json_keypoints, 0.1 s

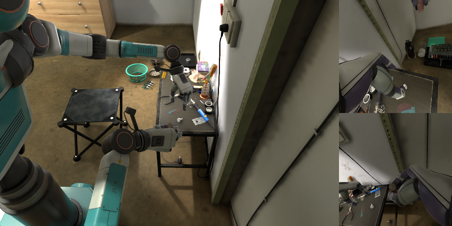R 474 176 641, 16 81 -57, 98 -20 -1, 14, tips 15 33 122, 23 63 123, 6 62 122, -8 29 69, -17 31 62. L 508 404 540, -17 -16 -97, -72 70 1, 33, tips 15 -13 122, 15 -85 123, 6 -37 87, -9 -31 78, -18 -32 70. Camera 485 -317 1223, -2 70 -72, 100 2 0
{"right": {"points": [455.0, 79.2, 709.3, 456.9, 179.4, 641.2, 490.6, 172.7, 640.9], "thumb": [15.4, 33.2, 121.8], "index": [23.2, 62.8, 122.5], "middle": [6.1, 62.4, 122.3], "ring": [-8.3, 29.4, 68.9], "little": [-17.4, 30.7, 61.5]}, "left": {"points": [528.3, 423.5, 656.8, 489.4, 422.8, 540.2, 527.1, 386.1, 539.8], "thumb": [15.2, -13.0, 122.0], "index": [15.2, -84.7, 122.8], "middle": [6.4, -36.6, 86.7], "ring": [-8.7, -31.2, 78.2], "little": [-18.4, -32.3, 70.1]}}

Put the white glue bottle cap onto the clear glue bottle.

{"right": {"points": [454.9, 79.2, 709.1, 463.5, 178.2, 641.0, 483.6, 174.2, 640.7], "thumb": [16.1, 37.5, 120.6], "index": [22.8, 60.2, 122.0], "middle": [6.0, 61.0, 121.5], "ring": [-8.1, 29.5, 68.2], "little": [-16.3, 30.9, 62.3]}, "left": {"points": [542.0, 433.9, 617.6, 500.9, 426.8, 502.9, 531.7, 394.4, 502.6], "thumb": [15.2, -17.0, 122.0], "index": [15.2, -74.7, 122.8], "ring": [-8.6, -31.3, 77.2], "little": [-17.9, -32.4, 70.2]}}
